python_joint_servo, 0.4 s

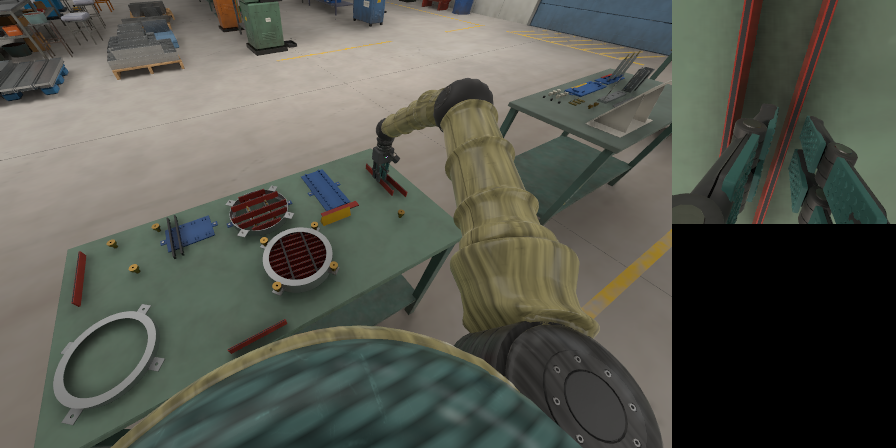R joints 102 34 17 51 -30 -53 -14, 894 -608 37, 0 0 -100, -3 100 0, 22. Torso joints 780. Base. Camera 122 -34 775, 60 -27 -76, -41 -91 0
arm.servo_j([1.773, 0.601, 0.302, 0.894, -0.528, -0.931, -0.236])
arm.gripper.move(0.022)
torso.move(0.780)
base.move(0.000, 0.000, 0.000)

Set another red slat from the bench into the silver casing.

arm.servo_j([1.772, 0.601, 0.302, 0.893, -0.528, -0.929, -0.237])
arm.gripper.move(0.000)
